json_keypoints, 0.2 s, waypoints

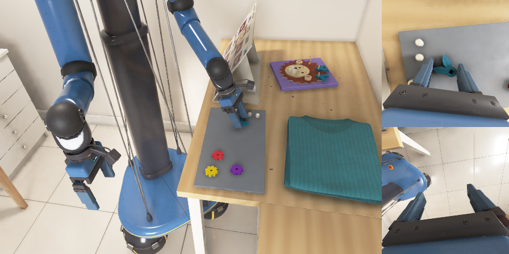R 430 -301 177, 9 4 -99, 76 -64 5, 94. L 284 253 28, 35 22 -91, 54 -84 0, 54. Base. Camera 977 -297 794, -67 33 -67, 50 86 -8
{"right": {"points": [418.9, -305.7, 295.9, 386.5, -264.7, 173.8, 473.6, -338.0, 179.3]}, "left": {"points": [242.6, 226.8, 137.1, 304.0, 222.0, 27.7, 264.2, 283.9, 27.4]}, "base": [0.0, 0.0, 0.000]}

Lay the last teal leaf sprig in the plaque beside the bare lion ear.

{"right": {"points": [419.0, -305.7, 295.9, 386.5, -264.7, 173.8, 473.7, -338.0, 179.2]}, "left": {"points": [243.5, 227.0, 158.9, 302.3, 227.2, 49.5, 266.9, 280.3, 49.2]}, "base": [0.0, 0.2, 0.000]}
